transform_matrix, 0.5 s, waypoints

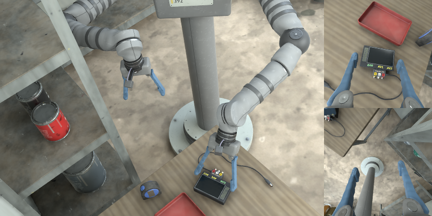R 508 -146 224, 0 0 -100, 14 -99 0, 124. L 754 119 51, 52 -23 -82, -40 -92 0, 124. Camera 1356 217 1248, -59 -22 -78, -14 98 -17
right matrix: 0.990 0.141 0.001 0.508 0.141 -0.990 0.000 -0.146 0.001 0.000 -1.000 0.224; gripper: 0.124
left matrix: 0.752 -0.398 0.525 0.754 -0.326 -0.917 -0.228 0.119 0.572 0.000 -0.820 0.051; gripper: 0.124

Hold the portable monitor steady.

right matrix: 0.990 0.142 0.001 0.508 0.142 -0.990 0.000 -0.146 0.001 0.000 -1.000 0.224
left matrix: 0.751 -0.399 0.526 0.767 -0.327 -0.917 -0.228 0.112 0.573 0.000 -0.819 0.027
